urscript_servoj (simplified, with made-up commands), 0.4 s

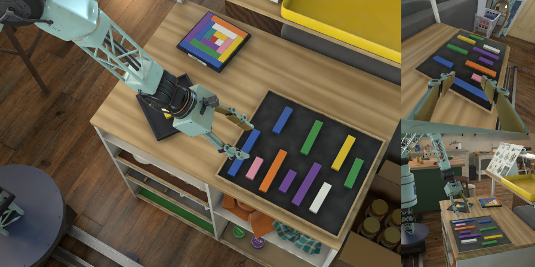R joints 56 52 106 25 -20 -13, 532 -840 875, 24 -62 -75, -94 -35 -1, 86. Torso joints 151. Base. Camera -67 -1173 2293, 35 29 -89, 51 -86 -8
servoj([0.9819, 0.9026, 1.8487, 0.4352, -0.3520, -0.2338])
rq_move(130)
set_torso([0.151])
set_base([0.000, 0.000, 0.0000])

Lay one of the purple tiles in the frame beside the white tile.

servoj([0.9945, 0.9760, 1.6596, 0.9906, -0.3329, -0.6470])
set_base([0.000, 0.000, 0.0001])
